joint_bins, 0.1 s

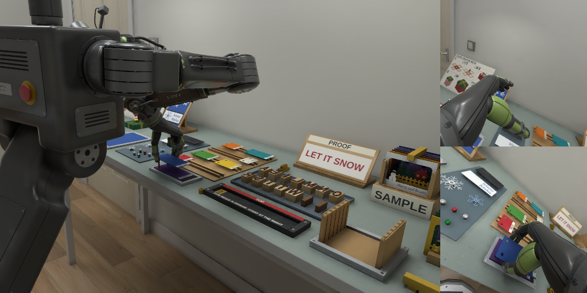R joints 88 19 -112 131 -135 100 -48, 351 -54 873, 1 0 -100, 96 -26 1, 52, tips 15 12 125, 24 79 126, 6 79 126, -10 42 57, -22 41 53. L joints 42 29 -8 135 34 -88 79, 495 152 1175, 51 -69 -51, -86 -43 -26, 96, tips 15 12 123, 21 -106 124, 4 -106 125, -13 -107 122, -28 -104 102. Torso joints 411. Base. Camera -461 -714 1229, 83 48 -30, 51 -86 4

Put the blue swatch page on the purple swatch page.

128 128 127 127 127 127 128 100 128 128 128 128 128 128 128 128 128 128 128 128 128 128 128 128 128 128 128 128 128 128 255 128 128 128 128 128 128 128 128 128 128 128 128 128 128 128 128 128 128 128
